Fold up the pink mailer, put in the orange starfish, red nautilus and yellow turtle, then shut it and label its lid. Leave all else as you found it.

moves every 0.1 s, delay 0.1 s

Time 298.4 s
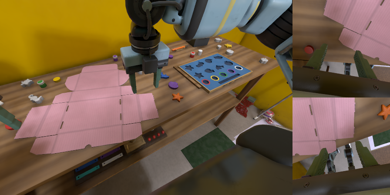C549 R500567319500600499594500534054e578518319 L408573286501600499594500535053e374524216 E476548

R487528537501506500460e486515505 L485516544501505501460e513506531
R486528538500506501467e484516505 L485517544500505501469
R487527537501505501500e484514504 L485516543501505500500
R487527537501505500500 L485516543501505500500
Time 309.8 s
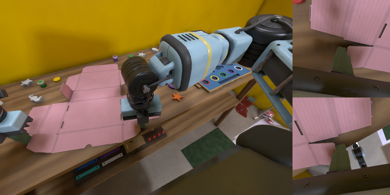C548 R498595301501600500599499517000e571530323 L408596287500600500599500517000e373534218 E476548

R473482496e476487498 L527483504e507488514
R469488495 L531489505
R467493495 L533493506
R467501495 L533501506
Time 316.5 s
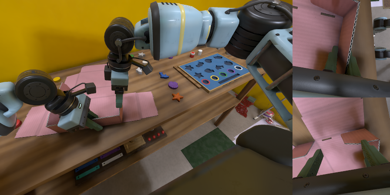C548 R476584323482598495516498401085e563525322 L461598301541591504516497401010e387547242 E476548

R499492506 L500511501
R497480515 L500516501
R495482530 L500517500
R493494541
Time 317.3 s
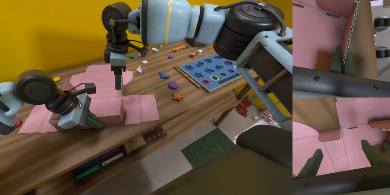C548 R472579344483598497517500401085e555526322 L461598302541591504514498401003e387548242 E476548

R498542513e495516501
R499542505e499515501
R500526497e501511502
R501509493
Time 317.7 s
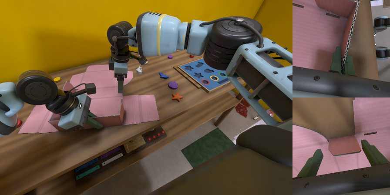C548 R471594350483598497517500401085e552533322 L461598302541591504514498401003e387548242 E476548

R501496492
R501493494
R500496498
R499499501
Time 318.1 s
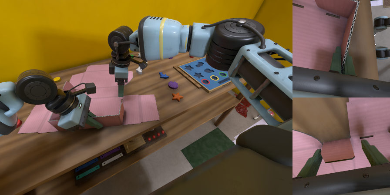C548 R472594346483598497517500401085e554533323 L461598302541591504514498401003e387548242 E476548

hold
hold
R500497499
R501492496
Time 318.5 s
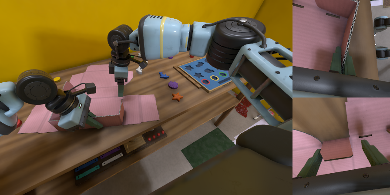C548 R472594346483598497516500401085e554532322 L461598302541591504514498401003e387548242 E476548

R501488493
R501488491
R501488487
R502487483
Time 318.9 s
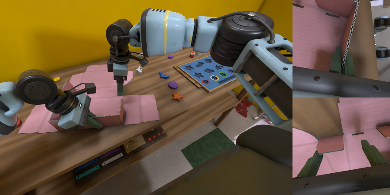C548 R473588342483598497516500401085e556530322 L461598302541591504514498401003e387548242 E476548

R503489480
R504492478
R504497476
R503501476
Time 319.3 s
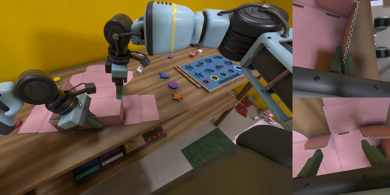C548 R474583333483598498516501401085e559526322 L461598302541591504514498401003e387548242 E476548

R503505478
R503507482e503498500 L500516500498497500521
R502508490e502499500 L500509500
R501509495499500500487e501500500 L500498500
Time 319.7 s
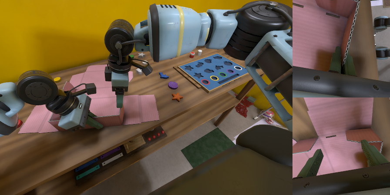C548 R476585324482598498516501401085e562526322 L461600302540591503515497401011e387549242 E476548

Re501502500 L501473501500499500500
L500455500e499476501
Re499503501 L493450499e497472497
R500506500502499498500 L485455499500498500476e495476493
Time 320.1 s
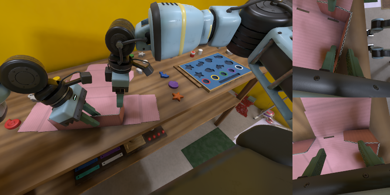C549 R476585323482598496516499401072e563524322 L461586301540591504516497401024e387544242 E476548

R500507500502499494500 L470476497497489502500e488486484
R500506500502500490500 L456490497495479503500e483488476
R500506500502500488500 L449500496493472505500
R500506500503499489500 L449503496492468506500
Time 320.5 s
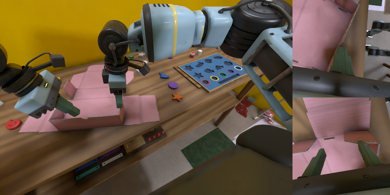C548 R476585323492600498516499401071e559523321 L446577300536593507537493407000e382536236 E476548

R500506500502499493500 L449503497492467506500
L449503496492467506500
L449503496492467507500e491492481
L450503497493468507500e494490486
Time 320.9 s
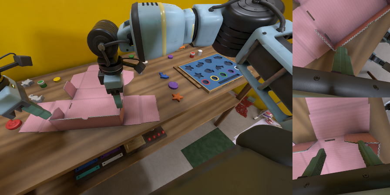C548 R476585323500600499517499401071e553522320 L425578299523597511577489437000e377534226 E476548

L450503497493468507500
L449503496492467506500
L449504496492467506500
L450508496492469506500
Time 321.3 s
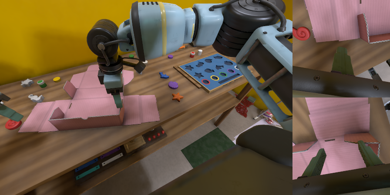C548 R476585323500600499517499401071e553522320 L403579297509599507598493482000e374530220 E476548

L457519496494474505500
L465531496496481504500e498507498
L476541497497490503500
L486544499
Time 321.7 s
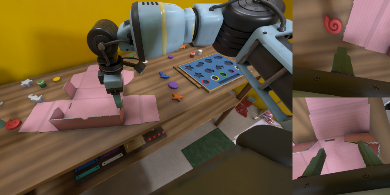C548 R476585323500600499517499401071e553522320 L385589295501600500599499516000e374532219 E476548

L495537500
L500522501
L508509502
L514503503
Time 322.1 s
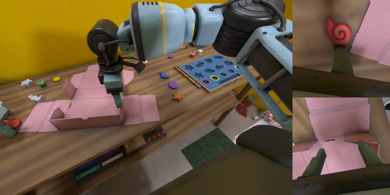C548 R476585323500600499517499401071e553522320 L384601295500600500598500517000e373538219 E476548

R500505500501500500500 L513503502
hold
L506503501
hold
L505502501
L502496500
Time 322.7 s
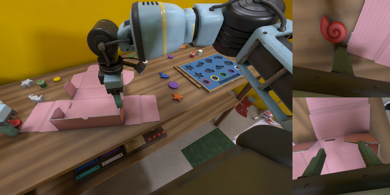C548 R477585323500600499517499401071e553522320 L386601295499600500598501518000e374538220 E476548

L499486500
L502467500501502498500e499485495
L508453499502507498540e499479494
L521453500505523495540e500483493
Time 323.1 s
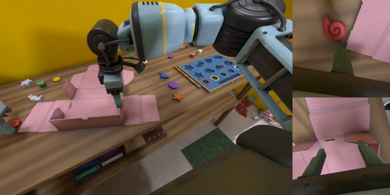C548 R476585323500600499517499401071e553522320 L386595295500600500599500516000e373535219 E476548

L534462502508539492539e499491494
R500506500501500505500 L545477504510547491500e499497498
R500506500500500509500 L552492504510548491500
R500506501499500511500 L556499505510548491500
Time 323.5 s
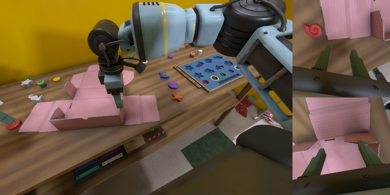C548 R476585323497600499517500401071e555522321 L399579296512599508594491467044e373531217 E476548

R500506501499500511500 L556501506510548491500
R500506500499500507500 L556502506510548490500e508510520
L556503506510547490500
L555505506508537493500
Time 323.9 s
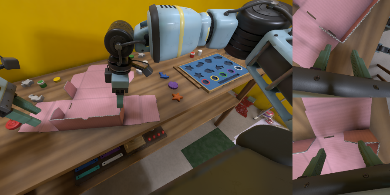C548 R476585323483598496516499401071e563525322 L423579298532595507548490413044e375535224 E476548

L553508505506524495487
L543515504503512497500e513508521
L531524504e510508515
L525528503
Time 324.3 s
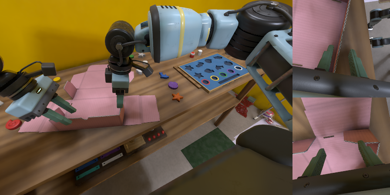C548 R476585323483598496516499401071e563525322 L445582300541591501509496401031e381540235 E476548

L525529503
L527527503
L526524503500500500469
L517515502
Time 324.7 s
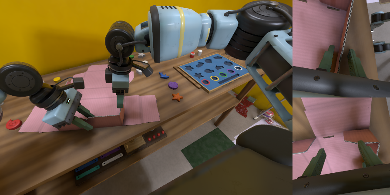C548 R476585323483598496516499401071e563525322 L457594301541591501509496400031e386545240 E476548

hold
hold
hold
hold
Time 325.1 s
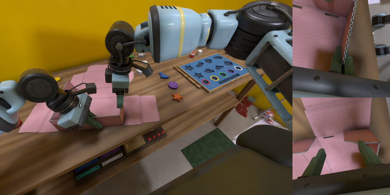C548 R476585323483598496516499401071e563525322 L461598301541591501510496401003e388547243 E476548

L499500500
L499502500
R500504503502500500514 L499506500
R499491513 L499512500
R498479525501501500500 L499517500500500500500
R496481540500502500500 L499518500
R496496551500503500500
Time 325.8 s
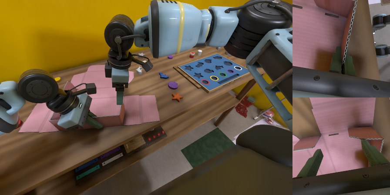C548 R476581328483598497516500401085e562524322 L461598302541591502510498401003e387548243 E476548

R496515549500503500500 L499519500
R497529538
R498543522501502499500
R499549510501503500500e497519502
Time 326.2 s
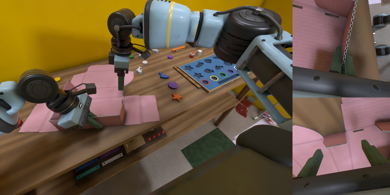C548 R475585346482598497512499401085e557529323 L461598302541591502510498401003e387548243 E476548

R499534503e501512501
R500513502 Le501504501
R499502501
hold
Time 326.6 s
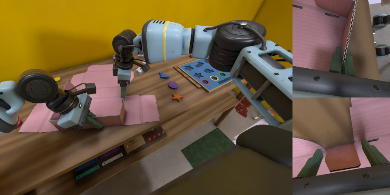C548 R475598348482598499510500400085e556534323 L461598302541591502510498401003e387547243 E476548

hold
hold
hold
R499502502
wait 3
R500498498
R501495496
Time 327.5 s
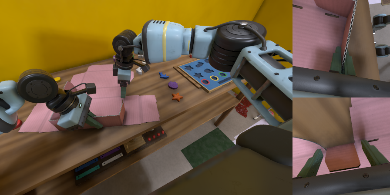C548 R475598348482598499510501400085e556534323 L461598302541591502510498401003e387546243 E476548

R501493496
R500493496
R499491496
R499490496
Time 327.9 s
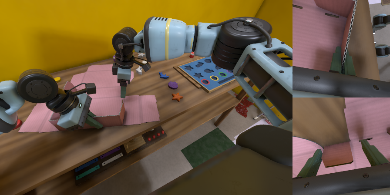C548 R475595346482598499510501400085e558532323 L461598302541591502510498401003e387546243 E476548

R500490494
R500490491
R500490488
R500490486
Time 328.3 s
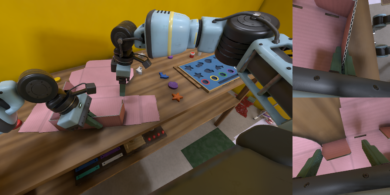C548 R475589343482598500509501400086e559529323 L461598302541591502510498401003e387546243 E476548

R501492482
R500494479
R501496477
R501499476
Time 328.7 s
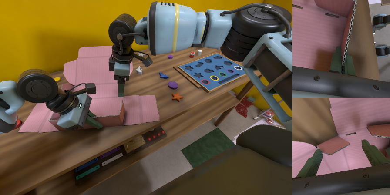C548 R476584337482598501509503400086e561526322 L461598302541591502510498401003e387546243 E476548

R501503476
R501507476
R502511477e503500500
R502514480e501500500
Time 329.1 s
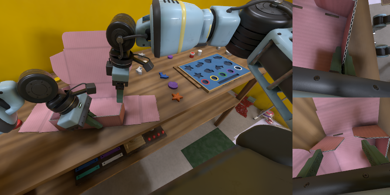C548 R477582328482598501509503400086e563524322 L461598302541591502510498401003e387547243 E476548

R500515488
R499514496
hold
hold
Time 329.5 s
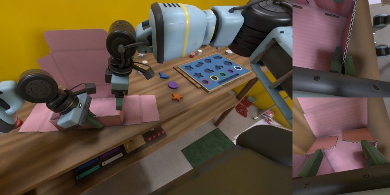C548 R477584322481598501510503401085e564523322 L461598302541591502510498401003e387547243 E476548

R500512502497500499487 L498510500498500500522
L497499500
L498478500
R501509503499500498500 L499455500
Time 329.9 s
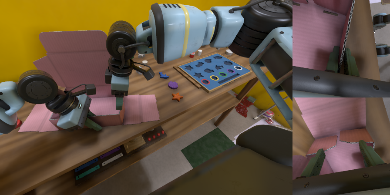C548 R477584321481598499510501400073e564523322 L460598301541591501510497401020e387546242 E476548

R501509503500500494500 L494451501e499475499
R501509503501501490500 L485457503499499500475e498476497
R500509502501501488500 L469474506497490502500e492482489
R500509502501500488500 L456492508495479504500
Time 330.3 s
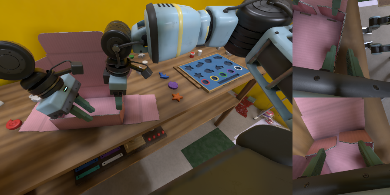C548 R477585321488599499510500400072e560523321 L457579302541591501511497401016e386537242 E476548

R500508502501500492500 L449501509494472506500
L448503510493468507500
L449503510493467507500
L449504509493467507500e494490489
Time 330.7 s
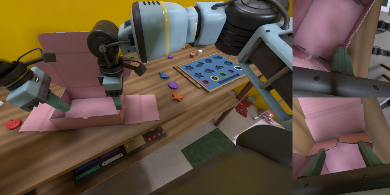C548 R477585321500600500510500400072e554521320 L437577305532595507547491412000e382534235 E476548

L449504509493468507500
L449503510493468507500
L449504510493467507500
L449503509493467507500
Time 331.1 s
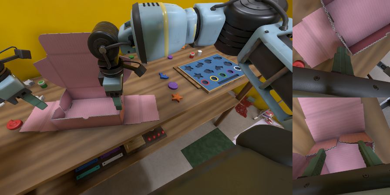C548 R477586321499600500510500400072e554521320 L415579309518598509584490446000e380531232 E476548

L449505509493468507500
L451508509493469506500
L456518506494474505500
L464531503496482504500e503507507
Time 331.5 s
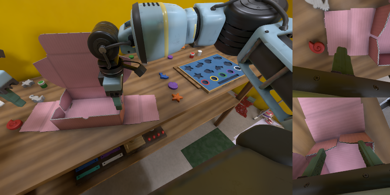C548 R477585321499600500510500400072e554521320 L393581313505600504600496492000e382531234 E476548

L475543501498490503500
L486545501
L494537501
L500523501
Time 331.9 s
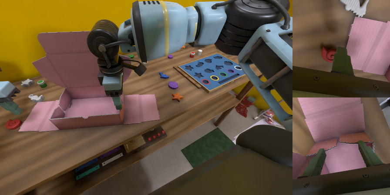C548 R477585321500600500510500400072e554521320 L382596313500600500599500510000e382536236 E476548

L509511502
L514504502
L512503502
hold
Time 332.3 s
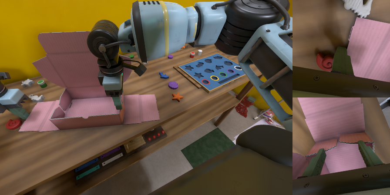C548 R477585321500600500510500400071e554521320 L384602313499600501599501510000e382538236 E476548

hold
R501509502
L507502502
L505498502
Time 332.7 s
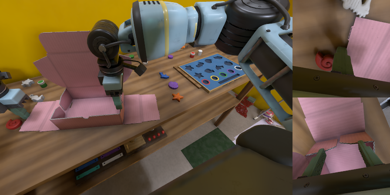C548 R477585322500600501510501400071e554521320 L384602313499600501599501510000e383538236 E476548

L503492501
L503487501500500495500
R501509501 L505485501501500490500e499494499
L507485502502501486500
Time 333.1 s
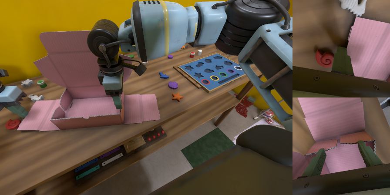C548 R477585322499600500510501400071e554521320 L385598313503600500599497510000e382538236 E476548

L509485502502501483500
L513488502502501481500
L516490502502500480500
L518495503502501480500
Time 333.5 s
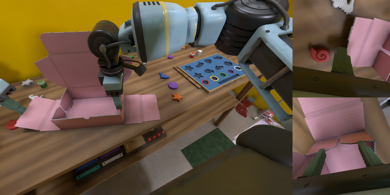C548 R477585322500600500510500400071e554521320 L388593314527596503596473510000e382538235 E476548

L519501503501501481500
L521512503501501488500
L522516503
L521500502500500503500
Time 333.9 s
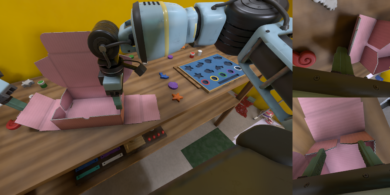C548 R477585322499600500510500400071e554521320 L396594315546589505588454509000e382543236 E476548

L520483502499500507510e499484500
L523475503498501510508
L525474503498501512522
L525479503499501513500
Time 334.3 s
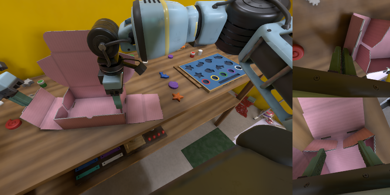C548 R477584322500600500510500400071e554521320 L403586315535594504593465510005e382538236 E476548

L522485503499500514539
L522491503498500514500
L523496503499500513533
L524500504503500511500
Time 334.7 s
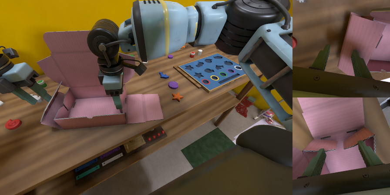C548 R477584321500600500510500400071e554521320 L413580316515599502598485510054e385530239 E476548

L523503505508500510513e503490501
L519507506511499509500
L514510506511499508496
L511515506511500505500
